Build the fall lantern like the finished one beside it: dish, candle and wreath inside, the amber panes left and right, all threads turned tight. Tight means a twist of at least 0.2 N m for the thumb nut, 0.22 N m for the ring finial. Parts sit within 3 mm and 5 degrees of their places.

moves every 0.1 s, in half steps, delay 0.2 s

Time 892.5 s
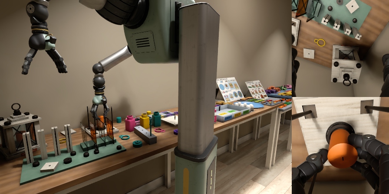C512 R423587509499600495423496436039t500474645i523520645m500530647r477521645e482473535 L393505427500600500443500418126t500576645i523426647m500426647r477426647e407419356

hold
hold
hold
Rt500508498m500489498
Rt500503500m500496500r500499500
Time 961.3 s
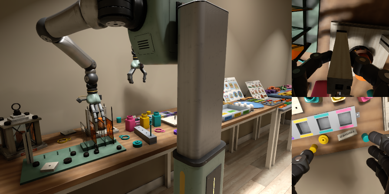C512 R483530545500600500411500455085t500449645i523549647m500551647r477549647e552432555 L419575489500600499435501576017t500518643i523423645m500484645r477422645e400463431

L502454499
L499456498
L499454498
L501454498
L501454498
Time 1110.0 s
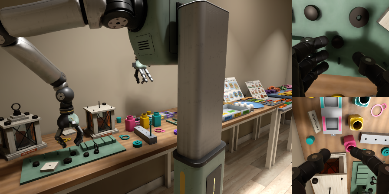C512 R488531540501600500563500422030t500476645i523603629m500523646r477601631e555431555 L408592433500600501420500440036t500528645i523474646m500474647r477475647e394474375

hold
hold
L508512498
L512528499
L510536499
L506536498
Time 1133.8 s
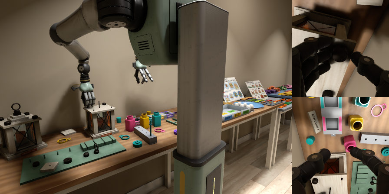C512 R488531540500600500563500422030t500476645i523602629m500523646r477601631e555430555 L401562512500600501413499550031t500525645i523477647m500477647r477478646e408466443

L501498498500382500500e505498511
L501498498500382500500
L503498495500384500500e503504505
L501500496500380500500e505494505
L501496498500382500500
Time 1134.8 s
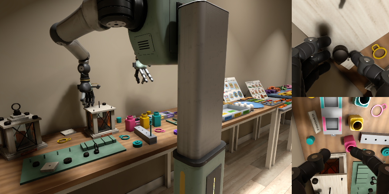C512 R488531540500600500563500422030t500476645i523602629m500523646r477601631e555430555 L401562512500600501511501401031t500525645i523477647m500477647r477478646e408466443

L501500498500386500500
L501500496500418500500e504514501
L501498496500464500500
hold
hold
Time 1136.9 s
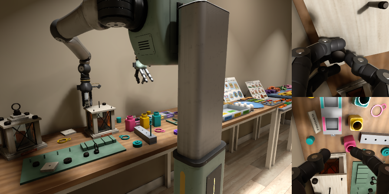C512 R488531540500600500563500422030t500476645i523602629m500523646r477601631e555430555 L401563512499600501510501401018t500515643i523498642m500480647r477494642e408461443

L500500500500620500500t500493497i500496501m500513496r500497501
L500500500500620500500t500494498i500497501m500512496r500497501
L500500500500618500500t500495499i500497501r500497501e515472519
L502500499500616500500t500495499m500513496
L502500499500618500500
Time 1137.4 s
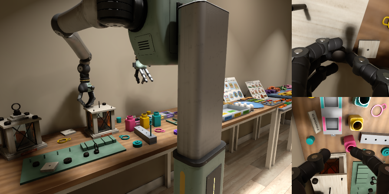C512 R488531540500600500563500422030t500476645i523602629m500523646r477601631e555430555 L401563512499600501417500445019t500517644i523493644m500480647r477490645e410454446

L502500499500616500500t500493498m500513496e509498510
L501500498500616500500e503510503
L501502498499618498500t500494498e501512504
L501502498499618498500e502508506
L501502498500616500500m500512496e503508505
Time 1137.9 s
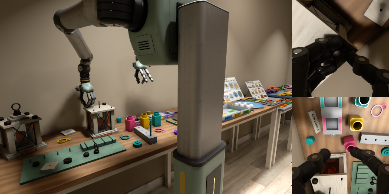C512 R488531540500600500563500422030t500476645i523602629m500523646r477601631e555430555 L401563512499600501413499548019t500517644i523492645m500481647r477489645e411452447

L501500498500616500500e503506505
L501500498500616500500e501506504
L503502497500616500500e503506505
L503502497500616500500e506506507
L501500498500618500500e503506505
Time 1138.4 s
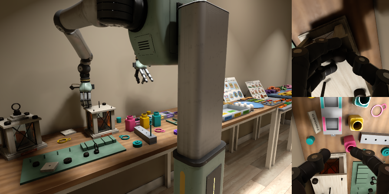C512 R488531540500600500563500422030t500476645i523602629m500523646r477601631e555430555 L401563513499600501501499600019t500517644i523492645m500481647r477489645e411452447

L501500496500616500500e503506503
L501502496500616500500e503508503
L501500496500616500500
L501500496500616500500
L501502496500582500500
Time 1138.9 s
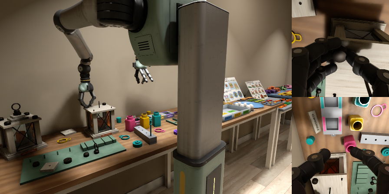C512 R489531540500600500563500422030t500476645i523602629m500523646r477601631e555431555 L401563512500600501589500545019t500517644i523492645m500481647r477489645e411451448

L501500496500536500500
hold
hold
L499500496500502500500t500497499m500508498
L499500496500506500500t500499500m500502500
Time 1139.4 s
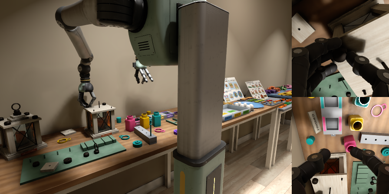C512 R488531541500600500563500422030t500476645i523602629m500523646r477601631e555431555 L401563512500600501600500510019t500517644i523492645m500481647r477489645e412448449

L499500496500508500500t500501500m500499500
L499500498500498500500i500499500r500499500
L499500498501454502500t500501500i500498500m500499500r500498500e493524496
L499498496501408502500t500501500m500499500e484546486
L498498494500388500500t500504500i500495500m500496500r500495500
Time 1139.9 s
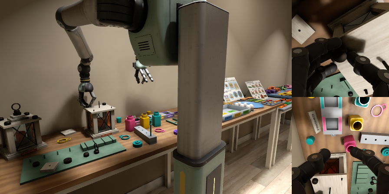C512 R489531541500600500563500422030t500476645i523602629m500523646r477601631e555430555 L401563513499600501598500519023t500519644i523492645m500479648r477488645e412449448

L499498496500384500500t500507500i500490501m500495499r500492501
L501498498500382500500t500507500i500488501m500498499r500491501
L503500497500382500500t500505500i500490501m500500499r500493501
L501498498500386500500t500501500i500494501r500496501e502524499
L501498498500386500500t500499500m500501500
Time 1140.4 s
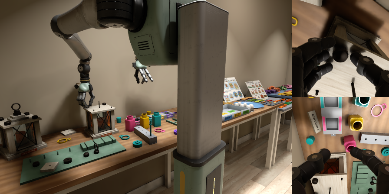C512 R488531540500600500563500422030t500476645i523602629m500523646r477601631e555430555 L401563512500600501530499595033t500526645i523480645m500476647r477479646e408459444

L501498498500384500500
L501500496500384500500m500501500r500499500
L501498496500384500500
L501498498500382500500e505520503
L501498498500382500500e505506505
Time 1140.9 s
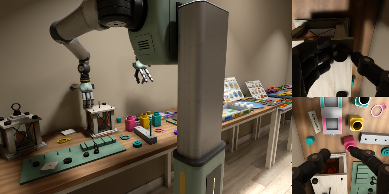C512 R488531540500600500563500422030t500476645i523602629m500523646r477601631e555430555 L401563512500600501430499571031t500525645i523478646m500477647r477477646e407466442

L503498497500382500500e505502511
L501498498500384500500e506500507
L501498498500382500500e506502507
L501498498500382500500e505504505
L501498498500382500500e505502505
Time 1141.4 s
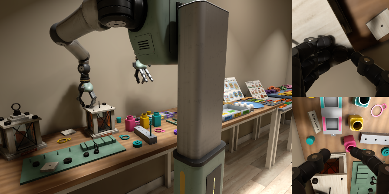C512 R488531540500600500563500422030t500476645i523602629m500523646r477601631e555430555 L401563512500600501405500470031t500525645i523478646m500477647r477477646e408467442

L501498498500382500500e505498511
L501498498500382500500
L503498497500384500500e505504503
L501500496500384500500e505496505
L501498498501382502500e505498505
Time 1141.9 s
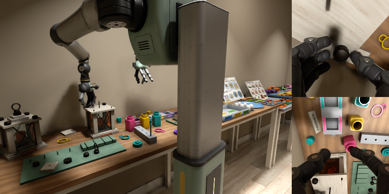C512 R488531541500600500563500422030t500476645i523602629m500523646r477601631e555430555 L401563512500600501483501401031t500525645i523478646m500477647r477477646e408467442

L501498498500382500500e505504505
L501498498500380500500e506508507
L501500498500386500500
L503502495500424500500
L501500496500470500500
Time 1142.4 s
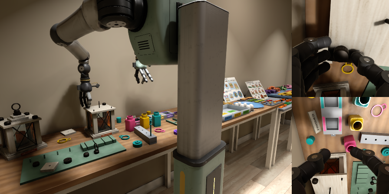C512 R488531540500600500563500422030t500476645i523602629m500523646r477601631e555430555 L401563513500600501579501439031t500525645i523478646m500477647r477477646e408468443

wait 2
Lt500499500m500501500r500501500
Lt500496500i500504500m500505500r500504500
hold
Lt500496500m500505500r500505500
Lt500496500i500504500m500505500r500505500
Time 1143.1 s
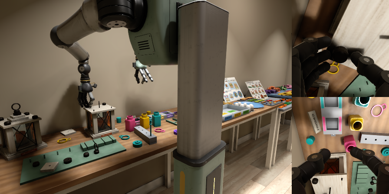C512 R488531540500600500563500422030t500476645i523602629m500523646r477601631e555430555 L401563512500600500586501450027t500524645i523479646m500479647r477479646e408469442

Lt500496500i500504500m500500499
Lt500497499i500501500m500503499r500501500
Lt500485494i500506498m500509497r500506498
L501498496500506500500t500475488i500511495m500516494r500512495
L501498496500544500500t500475487i500512495m500517494r500512495e504474509
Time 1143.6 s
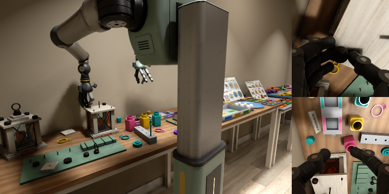C512 R488531540500600500563500422030t500476645i523602629m500523646r477601631e555430555 L401563512500600500586501450022t500520645i523484646m500481647r477484646e408469442

L499498496502588499500t500477489i500509497m500519493r500509496
L498496499502612499500t500482492i500503500r500503499
L496498499500618500500t500485494i500500501m500521493r500500501e509474512
L496498501501620502500t500488495i500498501m500519494r500498501
L499498502502618499500t500489496i500497501m500517494r500497501
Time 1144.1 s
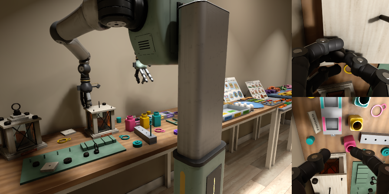C512 R489531540500600500563500422030t500476645i523602629m500523646r477601631e555430555 L402563512500600500539500408017t500514642i523495642m500479647r477496641e408463444

L499498502502618499500t500490497m500516495r500497502
L501498502502618499500t500491497i500497501m500517494
L501500502500618500500t500492497i500497501m500516495r500498501
L501500502500620500500t500492497m500515495r500498500e514470521
L502500501500616500500t500493497i500498501r500498500
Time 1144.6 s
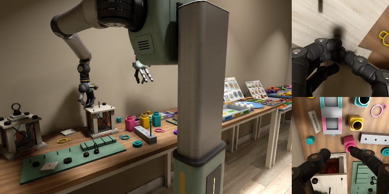C512 R488531540500600500563500422030t500476645i523602629m500523646r477601631e555430555 L401563512499600501437500423018t500516644i523492643m500480647r477492644e409456446

L502500499500612500500t500493498i500498501e512488513
L502500499500614500500e504498507
L502500499501612498500t500491497i500500501e503506503
L504500499499612498500i500501500m500515495r500501500e502504506
L504500499500614500500e503508505
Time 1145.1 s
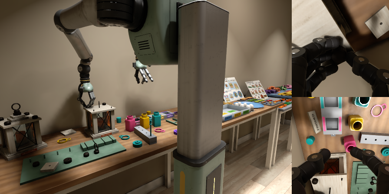C512 R488531540500600500563500422030t500476645i523602629m500523646r477601631e555430555 L401563512499600501402499518019t500517644i523490644m500480647r477490644e411451448

L504500499500618500500e503508505
L503500497500618500500e503508503
L503500497500616500500t500492498r500500501e503504505
L503500497500618500500t500493498i500499500r500499501e506504507
L503500497500616500500m500514495e506504507
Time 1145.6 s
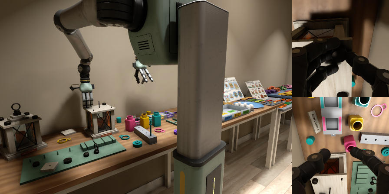C512 R488531541500600500563500422030t500476645i523602629m500523646r477601631e555430555 L401563513499600501469499595019t500516644i523490644m500480647r477491644e411451448

L503500495500616500500t500494498m500512496e503506503
L503500495498618501500t500495498r500499500e503510505
L503500495498618501500i500499500e503512505
L503500495500618500500m500513496
L501500496500614500500t500494498
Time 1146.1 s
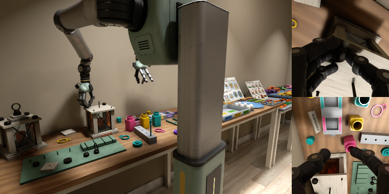C512 R488531541500600500563500422030t500476645i523602629m500523646r477601631e555430555 L401563513499600501570500572019t500517644i523489645m500480647r477490645e411452448

L501500496500584500500t500493498i500501500m500514495r500501500
L501500496500538500500t500491497m500515495
hold
Lt500492498
Lt500493498m500513496
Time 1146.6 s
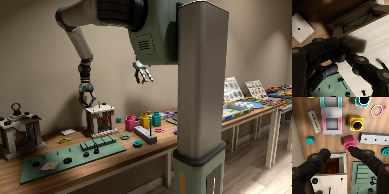C512 R489531541500600500563500422030t500476645i523602629m500523646r477601631e555430555 L402563512500600501600500510019t500517644i523490645m500480647r477490645e412448449

L499500496500502500500t500497499m500506498
L499500496500504500500t500500499m500499500
L497500497500506500500t500501500i500499500r500499500
L497500497501506502500i500498500m500499500r500498500
L499498496501470502500t500501500
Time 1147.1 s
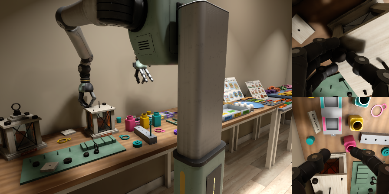C512 R489531541500600500563500422030t500476645i523602629m500523646r477601631e555430555 L401563512500600501600500506022t500518644i523490644m500479648r477491645e413448449

L499498496500420500500t500502500i500497500m500498500r500497500e487540489
L499498496500388500500t500506500i500493501m500495500r500493501
L499498496500382500500t500507500i500491501m500497499r500490501
L501498498500382500500t500507500i500492501m500499499r500491501
L503498497500382500500t500503500i500494501m500501499r500493501
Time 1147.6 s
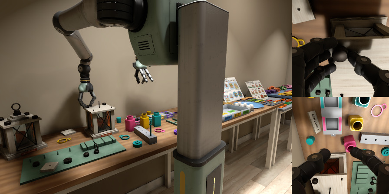C512 R488531540500600500563500422030t500476645i523602629m500523646r477601631e555430555 L401563512499600501571500570030t500523644i523483645m500475647r477484645e409455446

L503498497500380500500t500500501
L501498498500384500500i500498501m500501500e502522501
L501498498500384500500
L499498498500382500500
L501500496500382500500
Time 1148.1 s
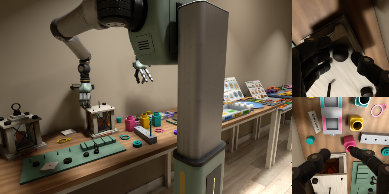C512 R488531540500600500563500422030t500476645i523602629m500523646r477601631e555430555 L401563513500600501470499596031t500525645i523477646m500476647r477478646e408462444

L501498498500382500500
L501498498500380500500
L503500497500382500500
L503498497500380500500
L501498496500380500500e505518503
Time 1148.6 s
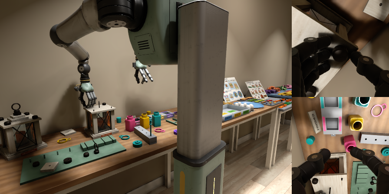C512 R488531540500600500563500422030t500476645i523602629m500523646r477601631e555430555 L401563513500600501401500516030t500525645i523477647m500477647r477477646e408470442

L501498496500382500500e504504507
L501498498500384500500e505500511
L502498499500384500500e506498509
L501500498500382500500
L501498498500408500500e506502507
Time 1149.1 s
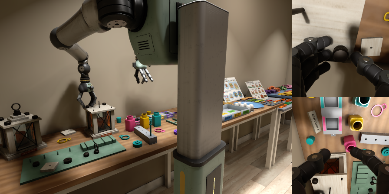C512 R488531540500600500563500422030t500476645i523602629m500523646r477601631e555430555 L401563512500600501440501420030t500525645i523477647m500477647r477477646e408471442

L501500496500454500500
hold
hold
hold
Lt500496500i500503500m500504500r500503500
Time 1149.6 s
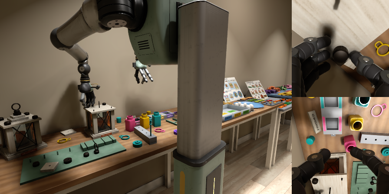C512 R488531540500600500563500422030t500476645i523602629m500523646r477601631e555430555 L401563512500600501479501402030t500525645i523477647m500477647r477477646e408472442

Lt500494500i500505500m500505500r500504500
Li500505500m500505500r500505500
Lt500494500i500505500m500505500r500505500
Lt500499499i500501500m500501500r500501500
Lt500488496i500505499m500506498r500504499
Lt500479491i500509497m500511496r500508497
Lt500476489i500511496m500513495r500510496
